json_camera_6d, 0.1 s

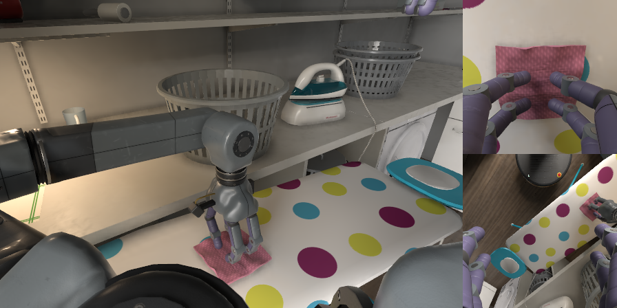R 319 -182 333, 1 88 47, -98 -8 17, 151, tips 22 -87 176, 22 87 176, -22 87 176, -22 -87 176. L 2 204 629, 1 88 47, -56 -39 73, 25, tips 22 22 176, 22 -22 176, -22 -22 176, -22 22 176. Camera 464, -1 -88 -47
{"right": {"position": [0.319, -0.182, 0.333], "rotation": [-0.192, 0.464, -0.865, -0.981, -0.085, 0.173], "gripper": 0.151, "thumb": [0.022, -0.087, 0.176], "index": [0.022, 0.087, 0.176], "middle": [-0.022, 0.087, 0.176], "ring": [-0.022, -0.087, 0.176]}, "left": {"position": [0.002, 0.204, 0.629], "rotation": [-0.829, 0.271, -0.489, -0.559, -0.388, 0.733], "gripper": 0.025, "thumb": [0.022, 0.022, 0.176], "index": [0.022, -0.022, 0.176], "middle": [-0.022, -0.022, 0.176], "ring": [-0.022, 0.022, 0.176]}}

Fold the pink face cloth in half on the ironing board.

{"right": {"position": [0.319, -0.182, 0.333], "rotation": [-0.192, 0.464, -0.864, -0.981, -0.085, 0.173], "gripper": 0.151, "thumb": [0.022, -0.087, 0.176], "index": [0.022, 0.087, 0.176], "middle": [-0.022, 0.087, 0.176], "ring": [-0.022, -0.087, 0.176]}, "left": {"position": [0.002, 0.204, 0.630], "rotation": [-0.829, 0.271, -0.488, -0.559, -0.388, 0.733], "gripper": 0.027, "thumb": [0.022, 0.023, 0.176], "index": [0.022, -0.023, 0.176], "middle": [-0.022, -0.023, 0.176], "ring": [-0.022, 0.024, 0.176]}}
